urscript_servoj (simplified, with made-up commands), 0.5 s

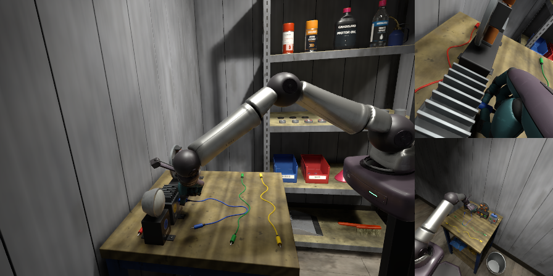R joints 6 65 21 58 118 -75 -40, 701 -82 41, 23 -7 -97, -26 -97 0, 0, tips 14 35 106, 19 55 109, 6 45 63, -10 43 56, -22 42 51. Torso joints 698. Base. Camera 625 691 498, -3 -96 -29, -100 5 -7
servoj([0.1026, 1.1356, 0.3649, 1.0117, 2.0620, -1.3008, -0.6972])
rq_move(255)
set_thumb([0.014, 0.035, 0.106])
set_index([0.019, 0.055, 0.109])
set_middle([0.006, 0.045, 0.063])
set_ring([-0.010, 0.043, 0.056])
set_little([-0.022, 0.042, 0.051])
set_torso([0.698])
set_base([0.000, 0.000, 0.0000])

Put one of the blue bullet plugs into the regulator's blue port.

servoj([0.0927, 1.1114, 0.3380, 1.0489, 2.0811, -1.2752, -0.6855])
set_thumb([0.021, 0.053, 0.094])
set_index([0.024, 0.033, 0.092])
set_middle([0.006, 0.044, 0.063])
set_ring([-0.010, 0.043, 0.055])
set_base([0.001, 0.000, -0.0002])
